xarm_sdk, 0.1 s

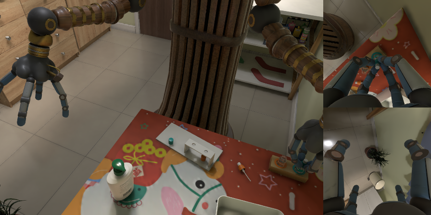R 706 -301 199, 50 -5 -87, 54 -76 35, 195, tips 0 -110 179, 110 0 179, 0 109 179, -110 0 179. L 371 555 72, 0 0 -100, -16 99 0, 11, tips 0 17 180, 13 -9 175, -11 -14 177, -15 10 177. Base. Camera 1005 374 762, -63 -36 -69, -50 87 0
right.set_servo_cartesian([706.3, -301.2, 199.2, 157.9, -20.6, 43.7])
right.set_gripper_position(850)
right.move_thumb(0.0, -109.7, 179.3)
right.move_index(109.7, 0.0, 178.8)
right.move_middle(0.2, 109.3, 178.5)
right.move_ring(-109.7, 0.0, 178.8)
left.set_servo_cartesian([371.0, 555.5, 71.9, 179.9, 0.3, -170.9])
left.set_gripper_position(49)
left.move_thumb(0.0, 16.8, 179.7)
left.move_index(12.5, -9.2, 175.5)
left.move_middle(-10.8, -14.0, 176.7)
left.move_ring(-14.8, 10.3, 176.7)
base.move(0.0, 0.0, 0.0)

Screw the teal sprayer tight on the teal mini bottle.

right.set_servo_cartesian([707.1, -300.3, 199.2, 157.8, -20.6, 43.7])
right.move_index(110.4, 0.0, 179.3)
right.move_middle(0.2, 109.2, 178.8)
right.move_ring(-110.4, 0.0, 179.3)
left.set_servo_cartesian([370.6, 553.3, 58.5, 180.1, -0.2, -194.9])
left.set_gripper_position(0)
left.move_thumb(0.0, 0.9, 171.0)
left.move_index(0.2, 0.3, 169.1)
left.move_middle(0.3, 3.2, 167.5)
left.move_ring(1.9, 0.1, 168.3)
base.move(0.0, -0.1, 0.0)
